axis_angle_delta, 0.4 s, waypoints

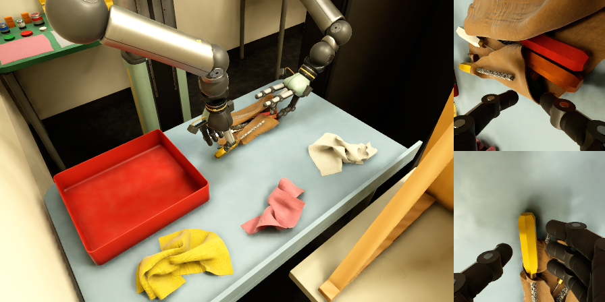R 396 -46 59, -5 10 -99, -99 -9 4, 34, tips 0 -27 145, 23 25 147, 0 25 147, -23 25 147. L 388 198 53, -9 -66 -74, 10 74 -67, 21, tips 0 20 145, 23 -102 129, 0 -19 147, -23 -100 132. Base. Camera 974 -440 714, -58 41 -70, 60 80 -2

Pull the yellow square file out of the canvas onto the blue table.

right position: 0.0 0.0 -2.0; gripper: 3.4; thumb: 0.0 0.0 0.0; index: 0.0 0.0 0.0; middle: 0.0 0.0 0.0; ring: 0.0 0.0 0.0
left position: -0.2 -1.1 -1.0; gripper: 2.2; thumb: 0.0 0.0 0.0; index: 0.0 0.0 0.0; middle: 0.0 0.0 0.0; ring: 0.0 -0.4 -0.4
base: 0.0 0.0 0.0
